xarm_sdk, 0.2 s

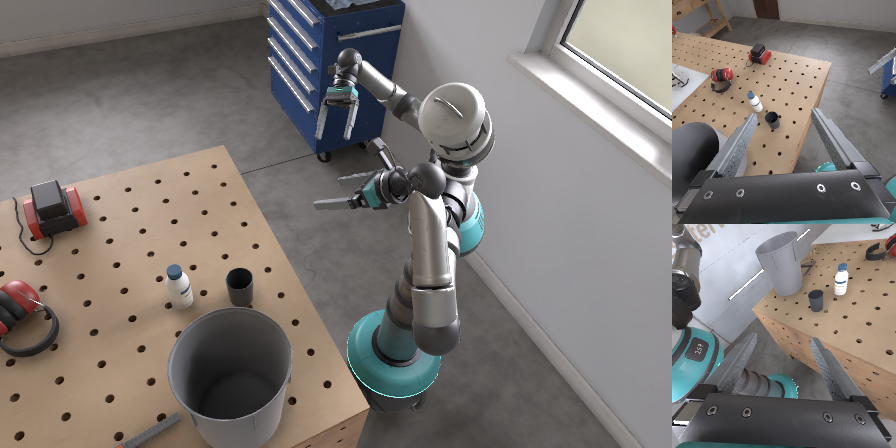R 351 -93 1222, -9 86 -50, 91 -13 -38, 80. L 251 258 1362, 77 -20 -60, -27 -96 -3, 80. Camera 85 963 2094, 14 -64 -75, -95 -30 8
right.set_servo_cartesian([350.6, -92.9, 1222.0, -142.4, -51.1, 51.2])
right.set_gripper_position(850)
left.set_servo_cartesian([251.5, 257.6, 1362.5, -176.8, -52.8, -18.5])
left.set_gripper_position(850)

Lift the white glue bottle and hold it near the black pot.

right.set_servo_cartesian([350.4, -92.4, 1220.7, -142.4, -51.0, 51.2])
left.set_servo_cartesian([251.5, 257.4, 1361.7, -176.8, -52.8, -18.5])
